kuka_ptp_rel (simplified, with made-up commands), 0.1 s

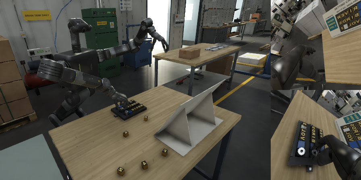R joints 118 38 -131 120 60 -30 55, 441 -83 43, -1 0 -100, 71 71 0, 16, tips 16 31 124, 25 62 125, 6 62 125, -10 42 56, -22 42 51. L joints 105 52 -56 86 73 -100 26, 540 338 357, 0 0 -100, -100 1 0, 96, tips 15 12 123, 21 -106 124, 4 -106 125, -13 -107 122, -28 -104 102. Torso joints 244. Base. Camera 981 -852 612, -44 79 -42, 88 47 -4

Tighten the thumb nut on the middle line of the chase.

R: PTP_REL {A1 -3.76, A2 -0.02, A3 4.38, A4 1.43, A5 -4.47, A6 -8.92, A7 9.94}
R: GRIP(1.7)
L: PTP_REL {A1 -0.54, A2 -0.10, A3 0.51, A4 0.08, A5 -0.31, A6 -0.11, A7 -0.04}
SET_torso({t1 1.1})
